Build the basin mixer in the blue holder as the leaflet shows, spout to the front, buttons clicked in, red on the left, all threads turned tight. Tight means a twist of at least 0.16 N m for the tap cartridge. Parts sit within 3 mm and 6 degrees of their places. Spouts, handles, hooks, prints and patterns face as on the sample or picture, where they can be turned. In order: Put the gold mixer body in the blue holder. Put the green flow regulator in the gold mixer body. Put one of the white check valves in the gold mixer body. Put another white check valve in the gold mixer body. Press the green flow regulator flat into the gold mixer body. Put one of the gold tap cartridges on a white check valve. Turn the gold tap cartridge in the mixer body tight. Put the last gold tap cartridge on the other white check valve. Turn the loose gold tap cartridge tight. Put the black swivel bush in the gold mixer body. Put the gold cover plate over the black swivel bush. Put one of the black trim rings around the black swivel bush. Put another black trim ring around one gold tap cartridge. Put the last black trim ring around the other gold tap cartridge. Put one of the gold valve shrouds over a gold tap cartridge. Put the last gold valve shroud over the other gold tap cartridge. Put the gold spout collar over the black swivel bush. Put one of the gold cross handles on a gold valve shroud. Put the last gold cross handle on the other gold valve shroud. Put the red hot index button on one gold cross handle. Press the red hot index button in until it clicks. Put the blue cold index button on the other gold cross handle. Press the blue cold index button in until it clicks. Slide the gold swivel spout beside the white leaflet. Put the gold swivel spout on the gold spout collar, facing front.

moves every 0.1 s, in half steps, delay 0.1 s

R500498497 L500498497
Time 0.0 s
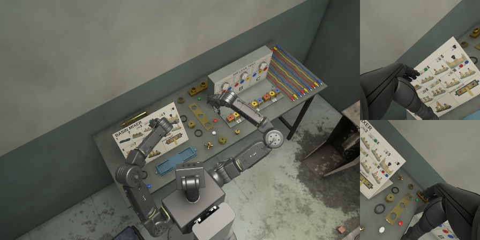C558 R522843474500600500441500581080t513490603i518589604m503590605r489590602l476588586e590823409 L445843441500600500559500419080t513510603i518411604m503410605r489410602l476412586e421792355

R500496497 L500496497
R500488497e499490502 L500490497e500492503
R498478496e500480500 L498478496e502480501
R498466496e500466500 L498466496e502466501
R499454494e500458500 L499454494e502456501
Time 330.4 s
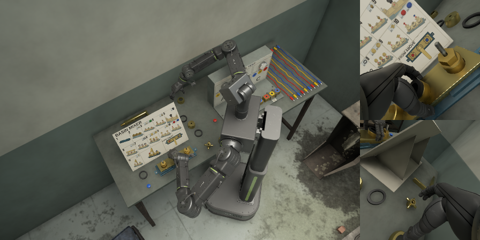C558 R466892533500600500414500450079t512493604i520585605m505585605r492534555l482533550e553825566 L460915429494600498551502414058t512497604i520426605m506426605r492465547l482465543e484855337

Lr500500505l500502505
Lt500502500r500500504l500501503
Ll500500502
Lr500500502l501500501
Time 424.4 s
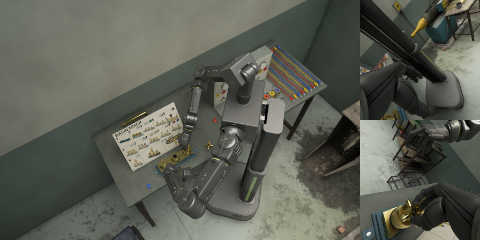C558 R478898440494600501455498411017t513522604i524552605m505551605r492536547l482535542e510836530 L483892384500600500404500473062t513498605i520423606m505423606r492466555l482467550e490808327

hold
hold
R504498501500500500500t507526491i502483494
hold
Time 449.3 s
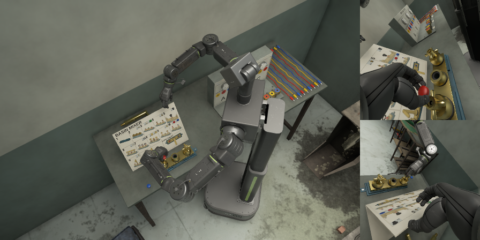C558 R456850489501600501454501411039t513513605i520565605m505565605r492534555l482533550e523801556 L444891419501600502450502413017t513477604i520447605m505447605r491466548l482466544e478827347

hold
hold
hold
hold
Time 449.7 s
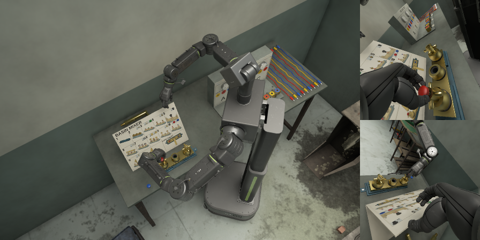C558 R456850489501600501454501411039t513513605i520565605m505565605r492534555l482533550e523801556 L442893418500600502450502413017t513477604i520447605m505447605r491466548l482466544e477828349

hold
hold
hold
L503498502
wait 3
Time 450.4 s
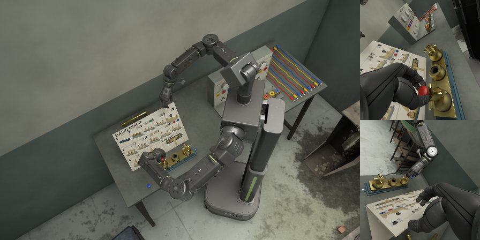C558 R456850489501600501454501411039t513513605i520565605m505565605r492534555l482533550e523801556 L442893418500600502450502413017t513477604i520447605m505447605r491466548l482466544e477828349

Lt500484495i498509497m500508497r500499499l500499499
L502502497499500502500t501482494
L502506497
L504508495r500499499
L504510498i499510497m500509497
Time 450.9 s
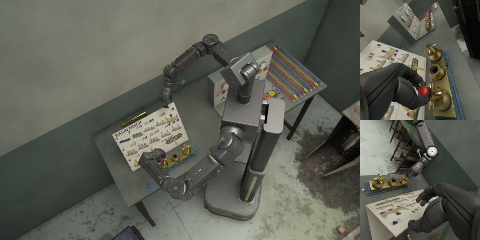C558 R456850489501600501454501411039t513513605i520565605m505565605r492534555l482533550e523801556 L442893418500600501450501413017t512476604i519447605m505447605r491465547l482465543e477828349

L503510500
L503510500
hold
L503504500
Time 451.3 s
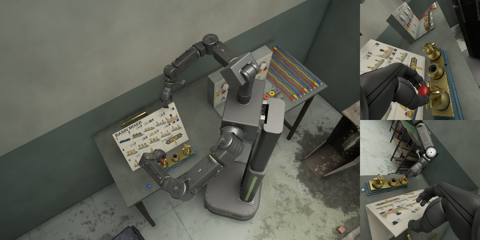C558 R456850489501600501454501411039t513513605i520565605m505565605r492534555l482533550e523801556 L442895418500600501450501413016t512476604i520447605m505447606r491464547l482465543e477828349

hold
hold
L501508498t503474490i498513495m500512495
L501512498t504470487i497515494m500514493
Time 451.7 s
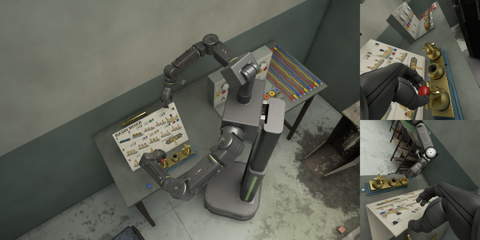C558 R456850489501600501454501411039t513513605i520565605m505565605r492534555l482533550e523801556 L442895418500600501450501413016t512477604i520448605m505447605r491464547l482465543e477829349

L501514498t504469487
L501512498m499514494
Li498515494m499513495
hold
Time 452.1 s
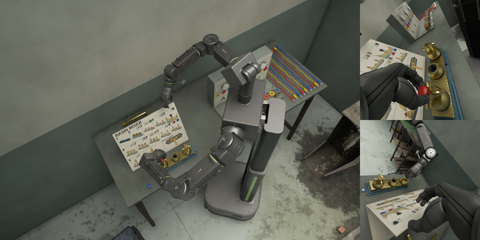C558 R456850489501600501454501411039t513513605i520565605m505565605r492534555l482533550e523801556 L442896418499600502450501413016t513477604i519448605m505448604r491464547l482465543e477829349

hold
L501506498t501484495i499508498m500507498
L501504498t499500500i499500500m500501500
L501502498t500501500i499499500m500499500
L501502498t500501500i499498500m500498500
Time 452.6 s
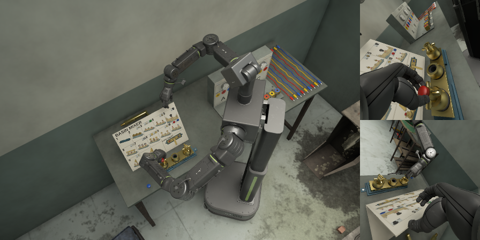C558 R456850489501600501454501411039t513513605i520565605m505565605r492534555l482533550e522801556 L442896418500600501450501413017t513478604i519448605m505448604r491464547l482465543e477829349

L501492498t500501500i500498500m500497500
L503482500497500500500t500502500i500498500m500497501
L507476508t500506500i500492500m500491501r500501503l500500502
L513478516t500504500i501493500m500493501l500501502
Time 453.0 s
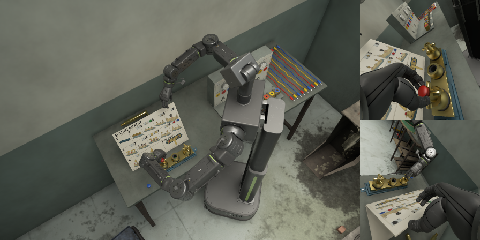C558 R456850489501600501454501411039t513513605i520565605m505565605r492534555l482533550e523801556 L442895418500600501450501413022t513480605i519445605m505446604r491464547l482465543e477828349

L517486524498500499500r500501506l500502505
L517494527r500501505l500501503
L512498520r500500503
Lr500500502l501500501
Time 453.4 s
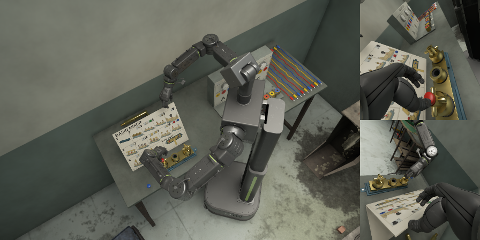C558 R456850489501600501454501411039t513513605i520565605m505565605r492534555l482533550e523801556 L444892421500600500450500413033t512484605i520438605m505438605r492466552l482467547e477828350

Lr500500502l500500501
hold
Ll500500501
Ll500500501
L504498501
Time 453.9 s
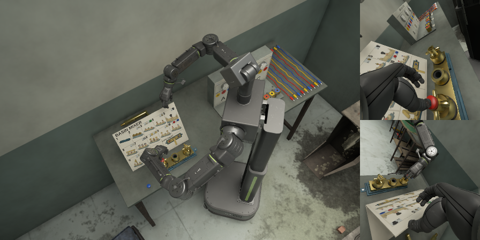C558 R456850489501600501454501411039t513513605i520565605m505565605r492534555l482533550e523801556 L444892423500600500450500413033t512484605i520438605m505438605r492466555l482467548e476828350

L506500499502500501500l501500501
L506504499
L504508498
L503512500t500499500l500500501
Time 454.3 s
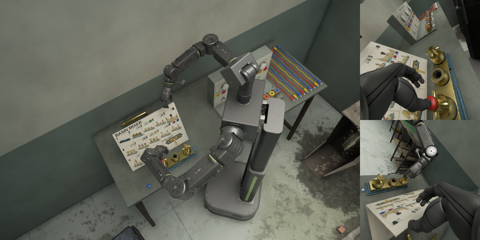C558 R456850489501600501454501411039t513513605i520565605m505565605r492534555l482533550e523801556 L445892423500600500450500413033t512484605i520438605m505438605r492466555l482467549e477828350

L503516500
L503520500
L503522500
Lt501498500
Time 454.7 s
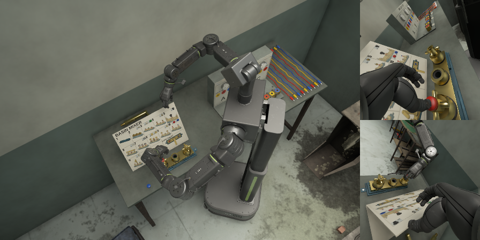C558 R456850489501600501454501411039t513513605i520565605m505565605r492534555l482533550e523801556 L445893423499600500450499413034t512485604i520438605m505438605r492466555l482467550e477828350

Lt501497500
hold
hold
L498496496t500504501i500493500m500493500
L491476493502498497500t500505501
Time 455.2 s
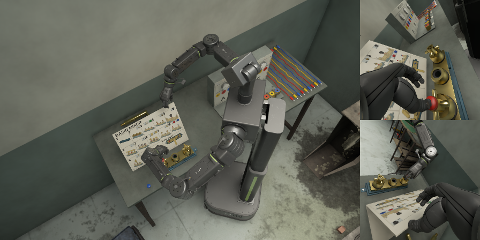C558 R456850489501600501454501411039t513513605i520565605m505565605r492534555l482533550e522801556 L445893423498600499450498413034t513485604i520438605m505438605r492466555l482467550e476828350

L463466483504488498500t500507501
L434464473503476500500t500504500e488476498
L418480462501466498500
L413494458501460498500
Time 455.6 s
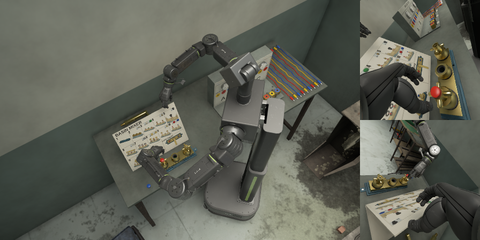C558 R456850489501600501454501411039t513513605i520565605m505565605r492534555l482533550e523801556 L437889420500600500458500409046t513490605i520431605m505432605r492466555l482467550e476827349

L422512453501458498500
L433524446500456500500
L449538439500456500500
L466546434499456502500
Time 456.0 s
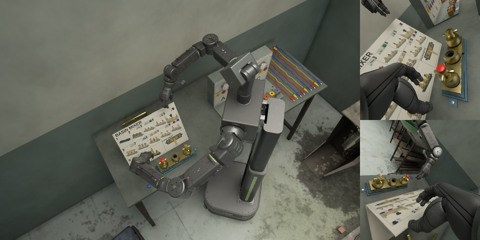C558 R456850489501600501454501411039t513513605i520565605m505565605r492534555l482533550e523801556 L424891412501600501481501402047t513491605i520431605m505431605r492466555l482467550e475826350

L480552433499456502500
L490556433499458502500
L497560431500458500500
L499564430500458500500
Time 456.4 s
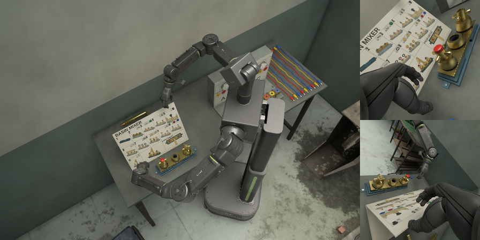C558 R456850489501600501454501411039t513513605i520565605m505565605r492534555l482533550e523801556 L419900400501600500507500400047t513491605i520431605m505431605r492466555l482467550e479828347

L501570432500458500500
L503574436500460500500
L503570454500470500500
L503558474499482502500e503524518
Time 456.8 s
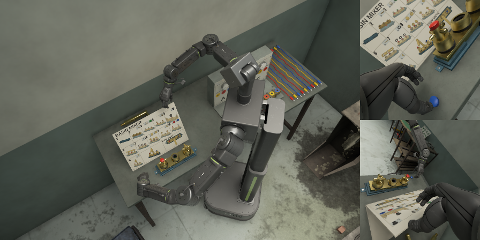C558 R456850489501600501454501411039t513513605i520565605m505565605r492534555l482533550e523801556 L419912389502600501531501405047t513491605i520431605m505431605r492466555l482467550e484832344

L502536491499492502500
hold
L503504500
hold
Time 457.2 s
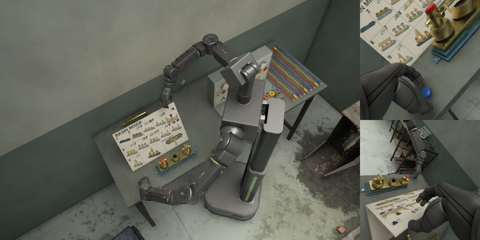C558 R456850489501600501454501411039t513513605i520565605m505565605r492534555l482533550e523801556 L419918386501600501536501407047t513491605i520431605m505431605r492466555l482467550e485835346

hold
L500506503t500497500i500503500m500502500
L497514507499500502500t500494500i500505500m500505500
L495520509i500505500
L498522509498500503500t500495500i500505500m500505500
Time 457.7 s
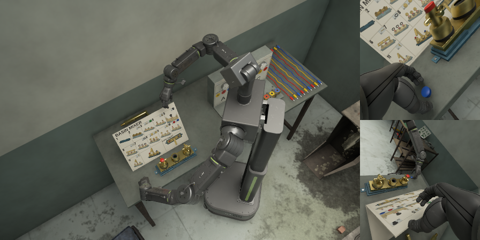C558 R456850489501600501454501411039t513513605i520565605m505565605r492534555l482533550e523801556 L419920387501600501536501407042t513489605i520434605m505433605r492466555l482467550e485836347

L500518503t500495500i500505500m500505500
L503514502i500505500m500505500
Lt500495500i500505500m500505500
Lt500495500i500505500m500504500
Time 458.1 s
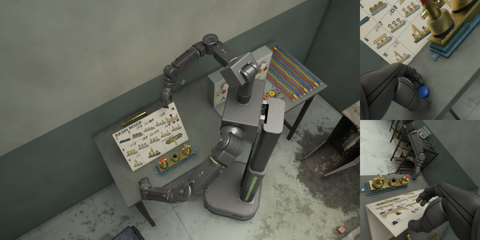C558 R456850489501600501454501411039t513513605i520565605m505565605r492534555l482533550e523801556 L418923388500600500536500407031t513483605i520439605m505439605r492466555l482467550e484838350

Lt500495500i500505500m500504500
Lt500495500i500505500m500505500
Lt500495500i500505500
Lt500499500i500502500m501500500
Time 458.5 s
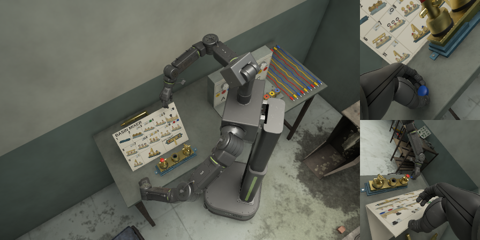C558 R456850489501600501454501411039t513513605i520565605m505565605r492534555l482533550e523801556 L418924388500600500536500407020t513478605i520445605m505445605r492466555l482467550e484839350

Lt500494498i500502499m500501499
Lt501488496i499504498m500504498r500500498l500500498
Lt501485496i499506498m500506498l501500498
Lt501487496i499507498r500500498
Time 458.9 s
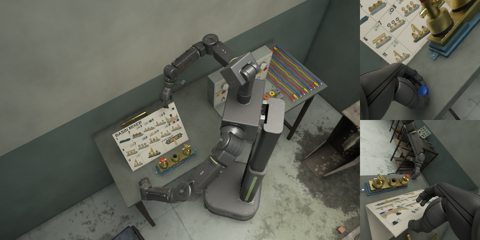C558 R456850489501600501454501411039t513513605i520565605m505565605r492534555l482533550e523801556 L418924388500600500536500407018t513476604i520446605m505445605r492466555l482467550e484839350

Lm500507498r500500498l501500498
Lr500500498
Lr500500498l500500498
hold
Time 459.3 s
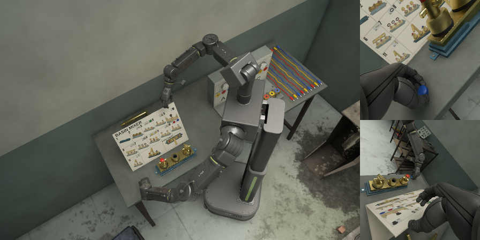C558 R456850489501600501454501411039t513513605i520565605m505565605r492534555l482533550e523801556 L418924388500600500536500407017t513476604i520446605m505445605r492466552l483467547e484839350

Lr500500498l500500498
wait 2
L506480502m499507497r500500498l500499498
L515460504500502500500
L537438512500510500500
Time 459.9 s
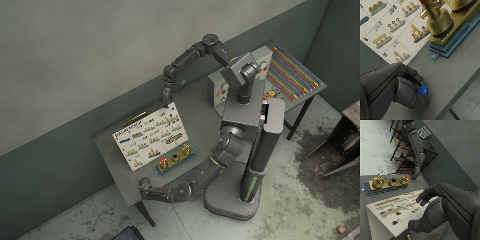C558 R456850489501600501454501411039t513513605i520565605m505565605r492534555l482533550e523801556 L419922388500600500536500407017t513476604i520447605m505445605r492466549l482466544e484838350

L563428520500518500500
L584422529500526500500t502487497r500499499l500499499
L596422533501532498500
L602424536501536498500e521446448
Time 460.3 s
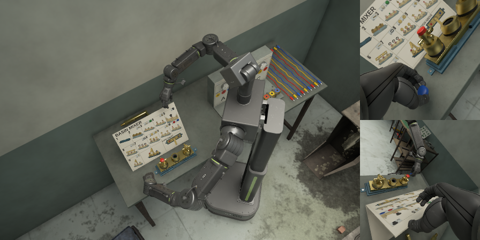C558 R456850489501600501454501411039t513513605i520565605m505565605r492534555l482533550e523801556 L429910391499600499526500403017t513476604i520447605m504446605r492466548l482465543e488830338

L604428540501538498500
L606432547501540498500r499499499
L604436552501542498500
L602444564501544498500
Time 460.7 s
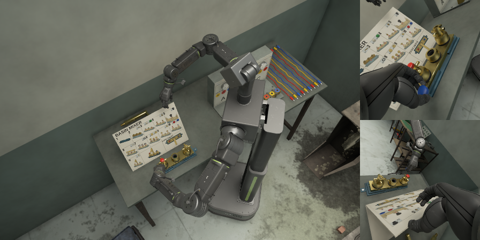C558 R456850489501600501454501411039t513513605i520565605m505565605r492534555l482533550e523801556 L444900397499600500507500400017t514476605i520447605m504446605r492465547l482465543e492821330

L598452573501544498500
L591464588501542498500
L583474597498542499500
L577484605498540499500t500487496r500499500
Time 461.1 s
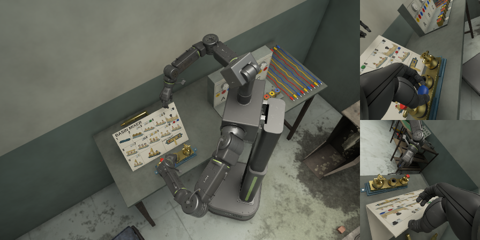C558 R456850489501600501454501411039t513513605i520565605m505565605r492534555l482533550e523801556 L462891411499600500479500402017t514476605i520447605m504446605r491464547l482465542e492820329

L571492610500538500500e451542568
L566500609501534498500
L561506603500530500500
L549516580500522500500
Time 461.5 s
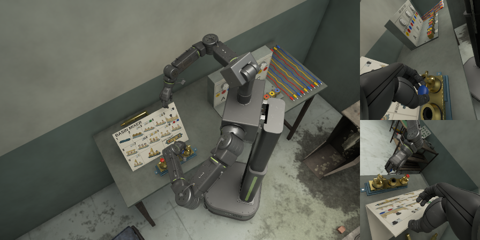C558 R456850489501600501454501411039t513513605i520565605m505565605r492534555l482533550e523801556 L474890430500600500458499409017t513476605i520447605m504446605r491464547l482465542e484827340

L533520555
L517518527
L508510509503502500500
hold
